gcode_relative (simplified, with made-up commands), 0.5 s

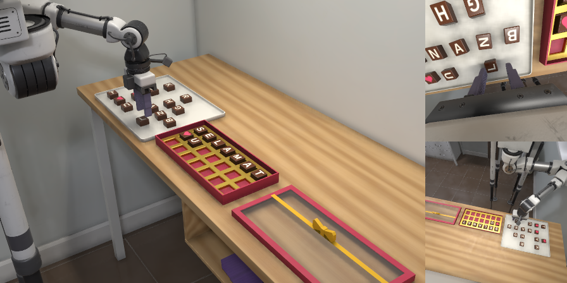R 553 153 56, 1 -1 -100, 3 -100 1, 42. Base. Camera 62 -1114 706, 43 76 -50, 86 -51 -4

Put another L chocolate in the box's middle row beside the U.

G91 G1 X-2.8 Y8.7 Z-3.0 A-0.2 B-0.1 C0.5 S42.3
